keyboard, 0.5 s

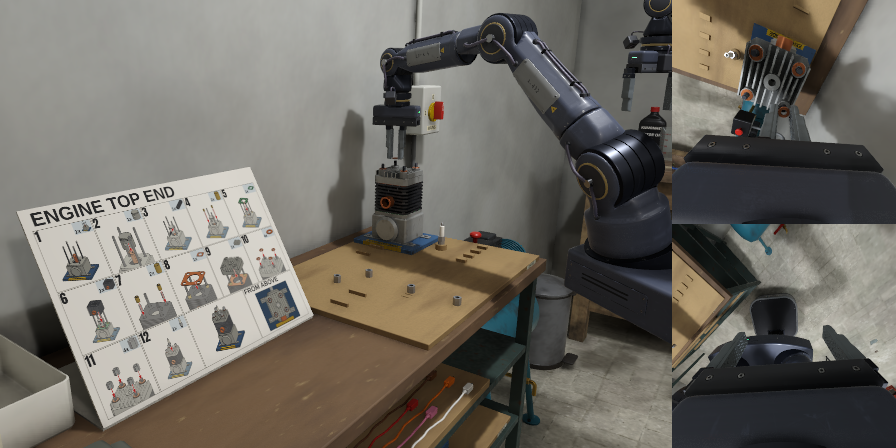R 726 88 1335, 0 100 0, 96 0 29, 110. L 151 216 1420, 0 100 0, -93 0 36, 16. Base. Camera 1298, 0 27 96, 100 0 0

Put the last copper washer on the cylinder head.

L> f12 x3
